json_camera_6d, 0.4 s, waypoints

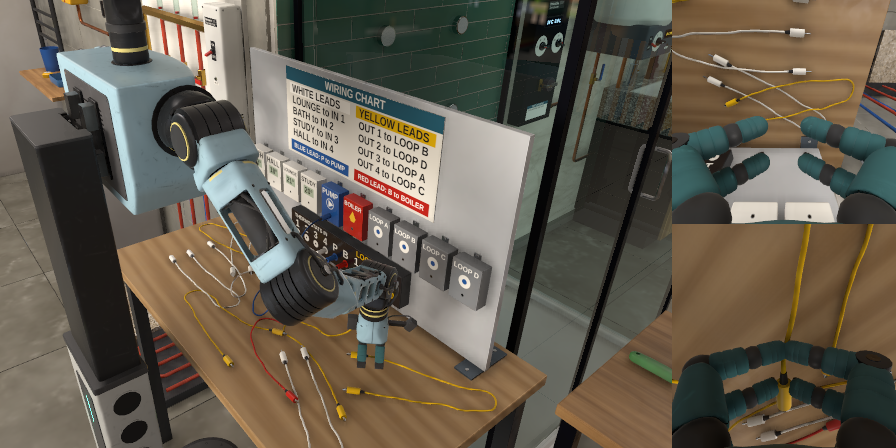R 74 302 1197, -3 87 49, -8 49 -87, 0, tips 19 -5 109, 19 6 109, -19 11 107, -19 -12 108. L -341 -103 1579, 2 86 50, -63 -38 68, 24, tips 19 20 109, 19 -20 109, -19 -20 109, -19 20 109. Base. Camera 884, 1 -87 -49
{"right": {"position": [0.074, 0.302, 1.197], "rotation": [0.996, 0.067, -0.050, -0.077, 0.487, -0.870], "gripper": 0.000, "thumb": [0.019, -0.005, 0.109], "index": [0.019, 0.006, 0.109], "middle": [-0.019, 0.011, 0.107], "ring": [-0.019, -0.012, 0.108]}, "left": {"position": [-0.341, -0.103, 1.579], "rotation": [-0.779, 0.328, -0.535, -0.627, -0.382, 0.679], "gripper": 0.024, "thumb": [0.019, 0.020, 0.109], "index": [0.019, -0.020, 0.109], "middle": [-0.019, -0.020, 0.109], "ring": [-0.019, 0.020, 0.109]}, "base": [0.000, 0.000, 0.000]}

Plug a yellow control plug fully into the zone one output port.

{"right": {"position": [0.064, 0.213, 1.207], "rotation": [0.851, -0.206, 0.482, 0.522, 0.418, -0.744], "gripper": 0.000, "thumb": [0.019, 0.008, 0.097], "index": [0.019, -0.012, 0.090], "middle": [-0.019, -0.006, 0.092], "ring": [-0.019, 0.007, 0.091]}, "left": {"position": [-0.341, -0.103, 1.580], "rotation": [-0.779, 0.328, -0.534, -0.627, -0.381, 0.680], "gripper": 0.024, "thumb": [0.019, 0.021, 0.109], "index": [0.019, -0.021, 0.109], "middle": [-0.019, -0.021, 0.109], "ring": [-0.019, 0.021, 0.109]}, "base": [0.000, 0.000, 0.000]}
